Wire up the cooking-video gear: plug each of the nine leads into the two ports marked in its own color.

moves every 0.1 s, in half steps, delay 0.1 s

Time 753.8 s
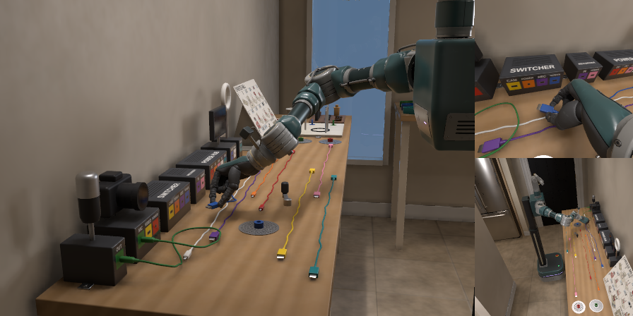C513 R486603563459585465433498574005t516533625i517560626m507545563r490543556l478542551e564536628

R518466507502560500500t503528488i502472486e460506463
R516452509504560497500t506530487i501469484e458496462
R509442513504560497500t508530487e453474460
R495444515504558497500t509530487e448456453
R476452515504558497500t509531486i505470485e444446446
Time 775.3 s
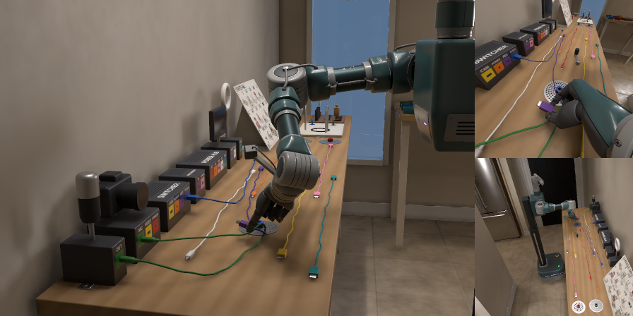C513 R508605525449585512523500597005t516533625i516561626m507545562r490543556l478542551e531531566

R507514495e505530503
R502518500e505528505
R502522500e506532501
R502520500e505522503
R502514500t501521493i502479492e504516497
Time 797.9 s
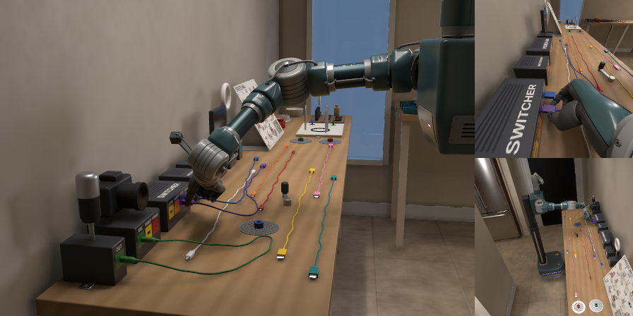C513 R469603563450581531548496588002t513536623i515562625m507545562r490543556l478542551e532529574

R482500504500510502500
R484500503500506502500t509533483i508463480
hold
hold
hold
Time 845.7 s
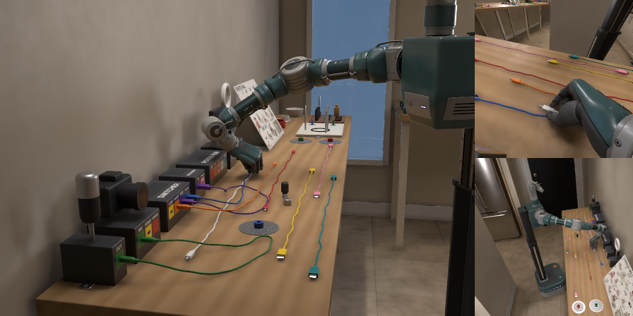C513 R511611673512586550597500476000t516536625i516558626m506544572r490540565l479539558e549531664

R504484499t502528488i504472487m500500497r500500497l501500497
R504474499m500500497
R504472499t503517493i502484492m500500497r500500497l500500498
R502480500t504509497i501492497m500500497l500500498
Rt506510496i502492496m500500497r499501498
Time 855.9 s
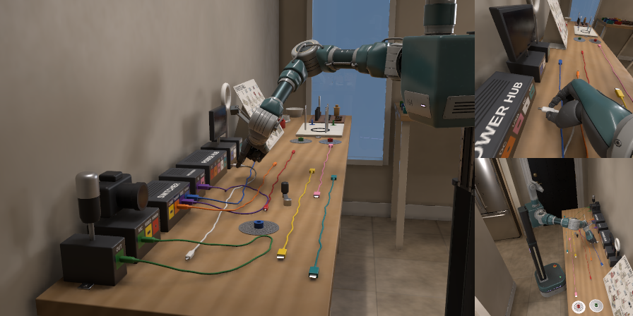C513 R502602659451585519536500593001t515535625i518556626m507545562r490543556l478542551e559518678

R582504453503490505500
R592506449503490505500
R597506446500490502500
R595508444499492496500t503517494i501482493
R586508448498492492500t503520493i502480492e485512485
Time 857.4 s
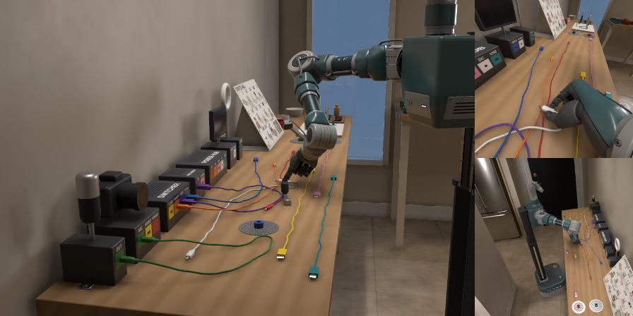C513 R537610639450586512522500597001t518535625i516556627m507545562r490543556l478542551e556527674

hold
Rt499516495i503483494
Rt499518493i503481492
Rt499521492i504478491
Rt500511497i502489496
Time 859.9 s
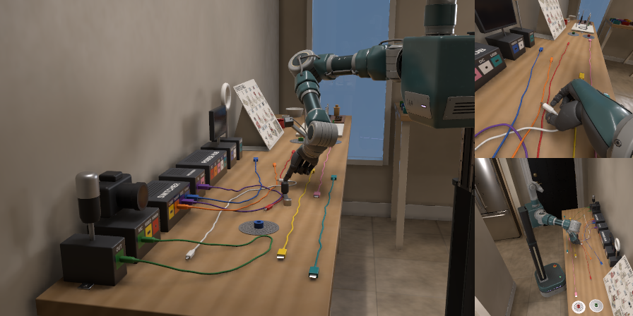C513 R538607639450586512522500597008t515531624i516563626m507544574r490540566l479540559e557526675

R531474492
R523486493
hold
hold
hold
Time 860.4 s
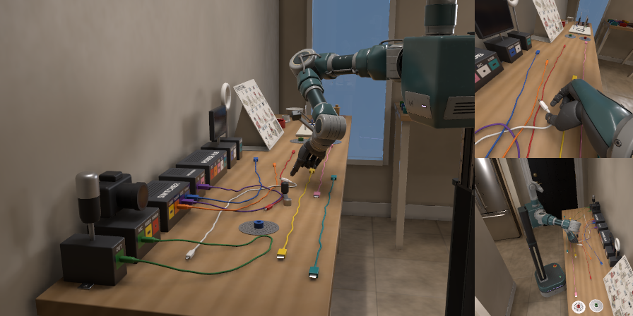C513 R543603638450586512522500597007t515531624i516563626m507544574r490540566l479540559e558525676

hold
hold
hold
R502498498
Rt500499500
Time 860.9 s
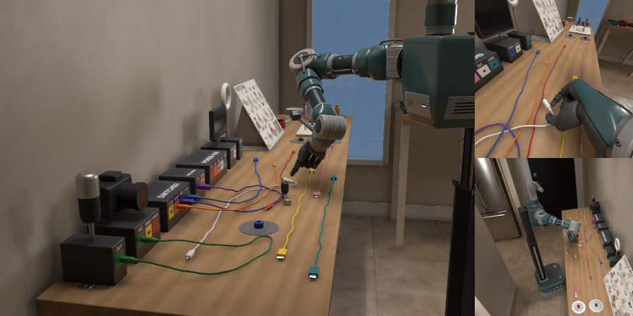C513 R543603638450586512522500597007t515531624i516563626m507544574r490540566l479540559e557525675

R502490498
R504478497500502500500
R504466497500512500500
R505462497500526500500
R503470495500542500500e490492492
R503484493500556500500e477486478
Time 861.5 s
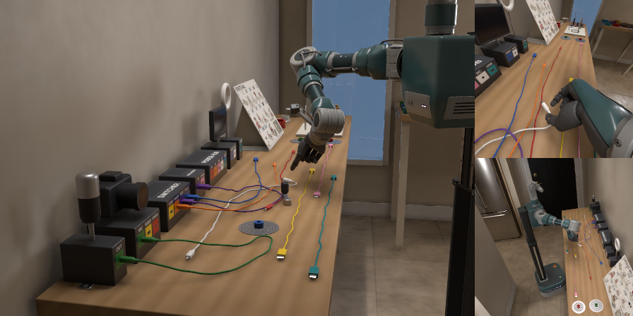C513 R543598638451586516530500595008t515530624i516563626m507544574r490540566l479540559e558524676

R500504492500560500500e471488469
R503522493500558500500e471486467
R504530497500546500500e481496477
R502528498500532500500e489506486
R504518497500518500500
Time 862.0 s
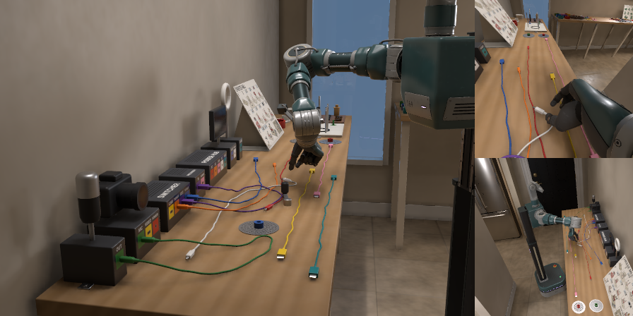C513 R544599637463586536570500572008t515530624i516563626m507544574r490540566l479540559e551521669

R504508497
hold
R502500500
hold
R500502502
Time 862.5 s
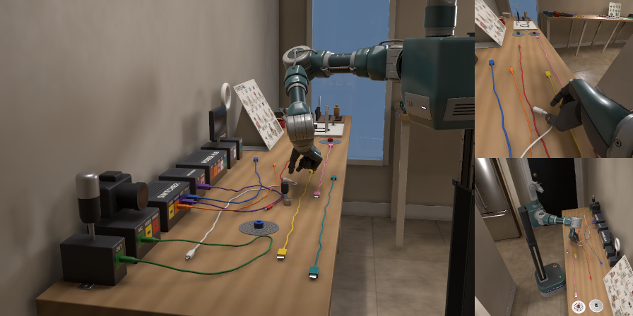C513 R544602638466586539575500566008t515530624i516563626m507544574r490540566l479540559e551522668

R494506509500502500500
R485514517500504500500
R479522527500504500500
R479530527500504500500
R485530517
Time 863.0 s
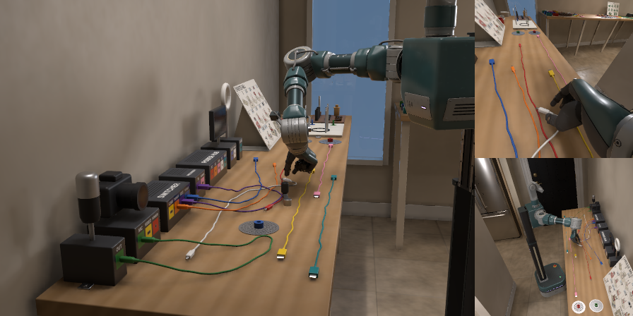C513 R540605642467586540577500564008t515530624i516563626m507544574r490540566l479540559e552523669

R495526505500502500500
R500520498
R502514498
hold
hold
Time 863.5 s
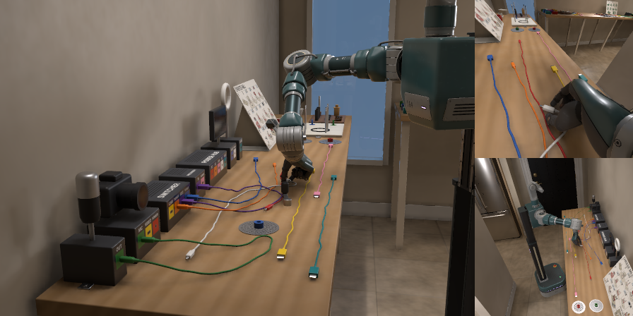C513 R539611643468586540578500563008t515530624i516563626m507544574r490540566l479540559e552526669

hold
R504500499
R504502499
hold
R502502498
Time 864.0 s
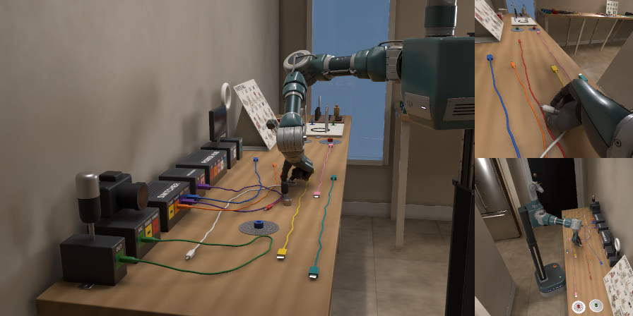C513 R539611643468586540578500563009t515530624i516563626m507544574r490540566l479540559e552526669

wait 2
Rt499500500i499500500
Rt499505500i500495500
hold
Ri501494500
Rt500505500i501493500
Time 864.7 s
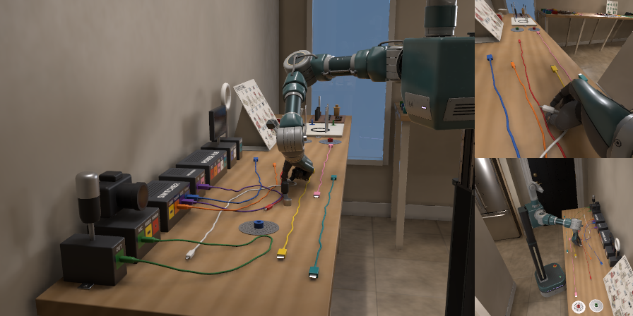C513 R539611643468586540578500563005t516533624i515561626m507544574r490540566l479540559e552526669

Rt500503499i501496499
Rt500508497i501491496m500500498r500500498l500500499
Rt500513495i502487494m500500497r500500497l500500497
Rt501515495i502486495
Ri502488496m500500497r500500497
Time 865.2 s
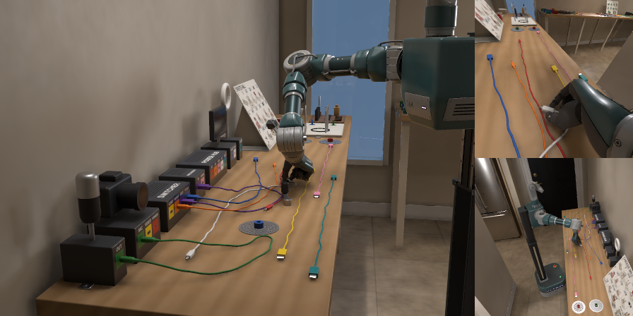C513 R539611643468586540578500563002t516534624i516557625m507544573r490540564l479540558e552526669

Rm500500497r500500497l501501498
Rm500500497l501501498
Rm500500497r500500497l501501498
Rm500500497l500500498
R502500500t501517494i503485494m500500497r500501497l500500498
R502494500t502524490i504479490m500500497l500500498
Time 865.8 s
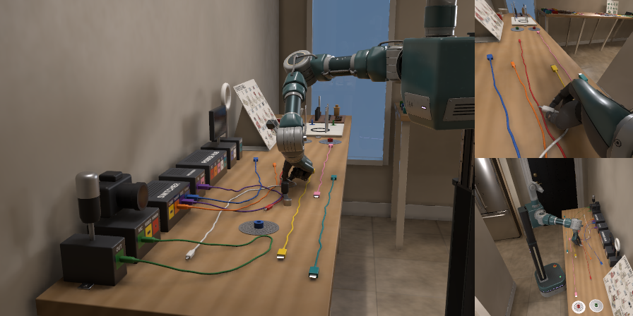C513 R539611643468586540578500563001t516534624i516557625m507544567r490540560l479541554e552526669

R502484500t502525490i504478490m500500497r500501498
R502474500t502519493i502484493m500500497l500501498
R504468497t502512497i501491497m500501498r499501498
R504478497t503512496
R502490498r500501499
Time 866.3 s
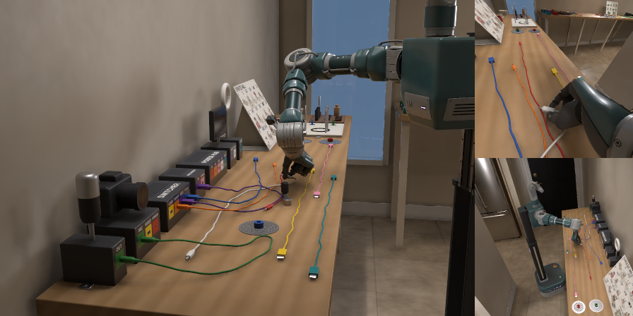C513 R539607644468586540578500563001t515535624i516556625m507545563r490541557l478541551e553524670

Rr500502499
hold
hold
R496488501
R487478505
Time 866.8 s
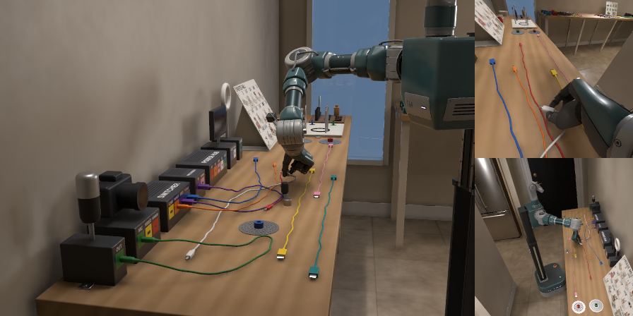C513 R539606644468586540578500563001t515535624i516557625m507545563r490543555l478542551e553524671

R472468514500492500500
R459466520500484500500
R443466530498474498500e518464521
R430474536495466495500
R420488540492458489500
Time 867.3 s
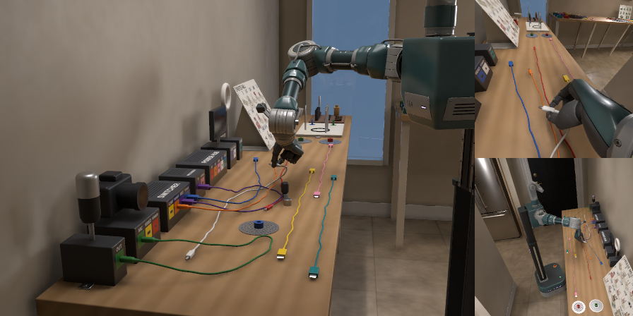C513 R528599649464587534569500572001t515535624i516557625m507545563r490543555l478542551e556518674

R418500541491454485500t503515495i502487495
R422508538491458485500t503517494i502485494
R433514534491464485500t503520493i503482493
R455516521494474489500t504522492i504480492e510512510
R474514513496482493500t504524490i504478490e508518509
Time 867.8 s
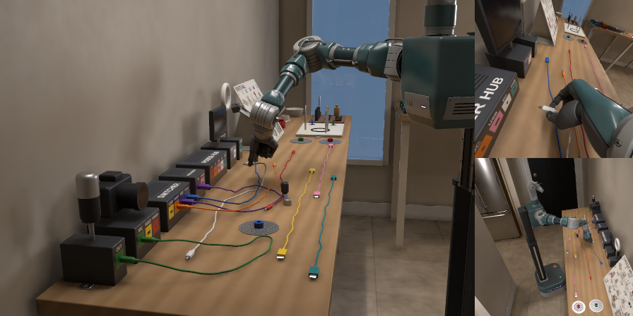C513 R509601657467593515541500591001t515535624i516557625m507545563r490543555l478542551e560515678

R493508504499490496500t504525490i503476489e508514509
R498502500500496500500t503517493i499483492
Rt503511496i499490496
Rt504511496
hold
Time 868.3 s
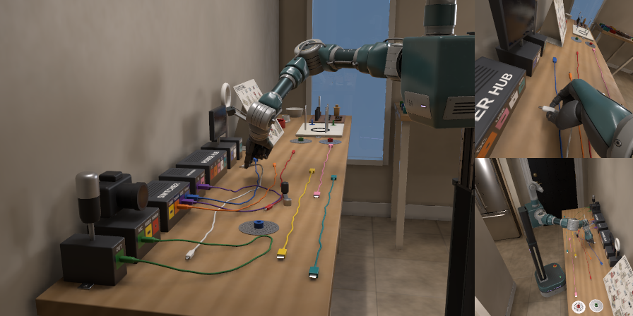C513 R507602659468594512535500594001t515535624i516557625m507545563r490543555l478542551e562517680

hold
hold
R494496499
R484496501
R472496504
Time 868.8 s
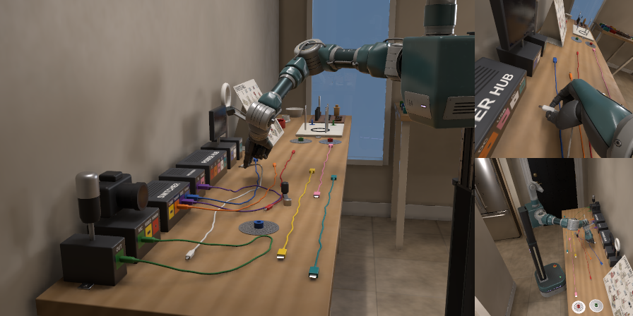C513 R506602659468594512535500594001t517535624i516557625m507545563r490543555l478542551e561517680

R467496507
R465496507
R464496505
R470496504
R476496503
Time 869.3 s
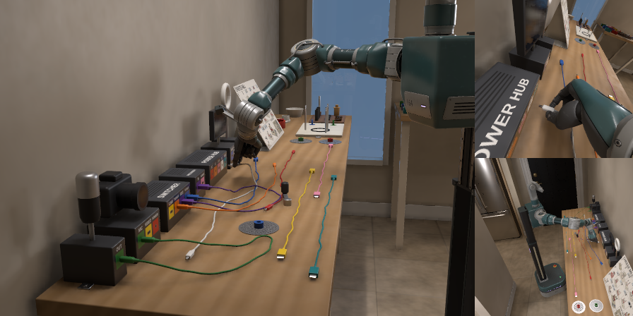C513 R497602660468594512535500594001t517535624i516557625m507545563r490543555l478542551e558517677

hold
hold
R502498500
R502498500
hold
Rt501512497
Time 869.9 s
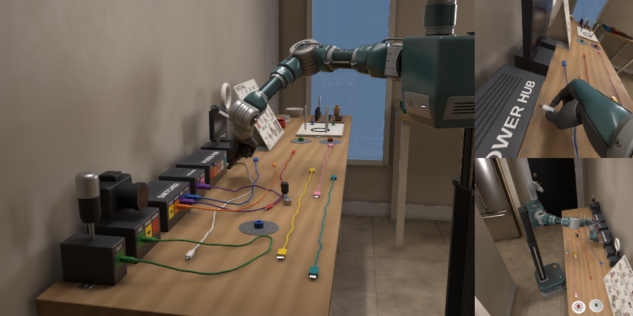C513 R495601661468594512535500594001t517535624i516557625m507545563r490543555l478542551e557517675

hold
R504500499501496506500
R504502499504490509500
R506504501505486515500
R506504501506484519500e520516520
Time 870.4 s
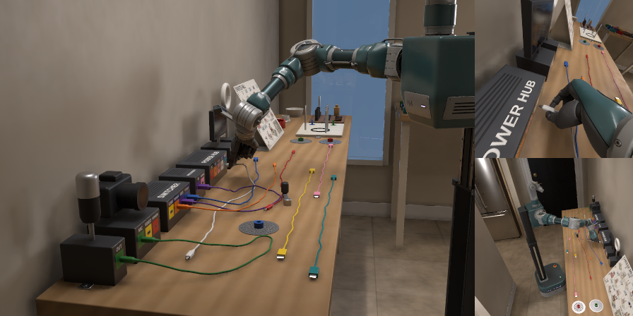C513 R495602661464593512531500595001t517535625i516557625m507545563r490543555l478542551e558517676

R509504502505486517500
R506504501505488513500
R504500499502492508500
hold
R502498498500500502500
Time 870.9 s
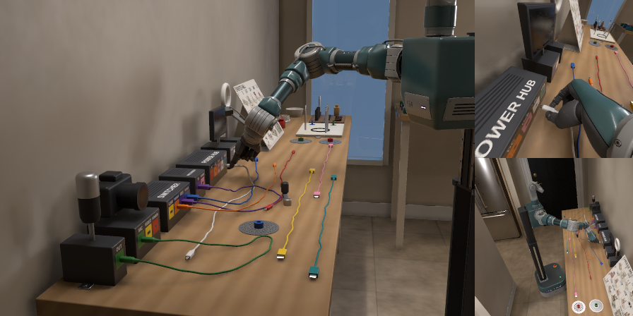C513 R495603661452587510521500598001t517535625i516557625m507545563r490543555l478542551e562520680

hold
hold
R500496500t500512496
R496496501
R494496499
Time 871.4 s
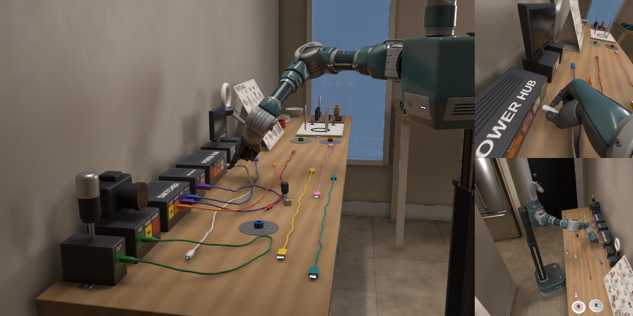C513 R495603662452587511522500598001t516535624i516557625m507545563r490543555l478542551e562520680

R492498500
R492498500
R492498502
Rt503513495i502488496
R496498499t504515494i503486495
